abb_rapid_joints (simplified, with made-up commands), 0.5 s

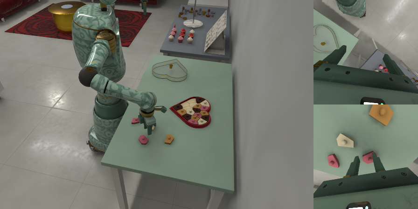R joints 96 109 -108 94 -116 86 -56, 234 -646 935, -1 0 -100, 27 -96 0, 37. L joints 169 60 -137 123 163 -113 86, 334 300 1220, 0 0 -100, 0 100 0, 110. Torso joints 360. Base. Camera 149 -1448 1842, 12 73 -67, 99 -16 1
T_ROB_R: MoveAbsJ [95.6,109.5,-107.6,93.7,-116.2,86.2,-56.4], v10, fine, tool0;
T_ROB_R: g_MoveTo 37.5;
T_ROB_L: MoveAbsJ [168.8,59.9,-136.7,122.8,163.2,-112.5,86.1], v10, fine, tool0;
T_ROB_L: g_MoveTo 110.0;
Set_torso [360.4];
Set_base [0.0,0.0,0.0];

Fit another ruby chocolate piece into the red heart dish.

T_ROB_R: MoveAbsJ [94.6,112.3,-108.0,91.4,-114.3,84.4,-59.7], v80, fine, tool0;
T_ROB_L: MoveAbsJ [168.8,59.9,-136.7,122.8,163.1,-112.5,86.1], v10, fine, tool0;
